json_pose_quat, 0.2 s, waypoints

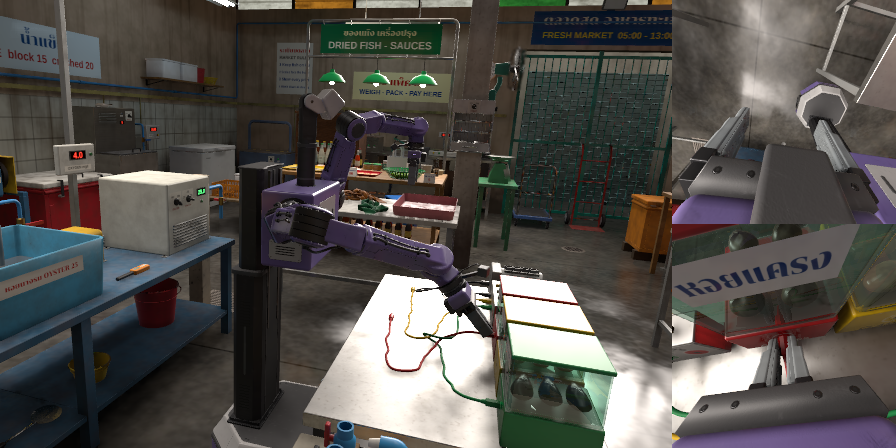R 647 -337 852, 66 -2 -75, -4 -100 0, 13. L 364 460 1111, 0 0 -100, 0 -100 0, 94. Base. Camera 536 -1497 1357, -24 95 -22, 97 25 5
{"right": {"position": [0.647, -0.337, 0.852], "rotation": [0.007, 0.936, -0.016, 0.353], "gripper": 0.013}, "left": {"position": [0.364, 0.460, 1.111], "rotation": [0.000, 1.000, 0.000, 0.000], "gripper": 0.094}, "base": [0.000, 0.000, 0.000]}

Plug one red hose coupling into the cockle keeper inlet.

{"right": {"position": [0.644, -0.338, 0.851], "rotation": [0.007, 0.937, -0.017, 0.350], "gripper": 0.000}, "left": {"position": [0.365, 0.459, 1.111]}}
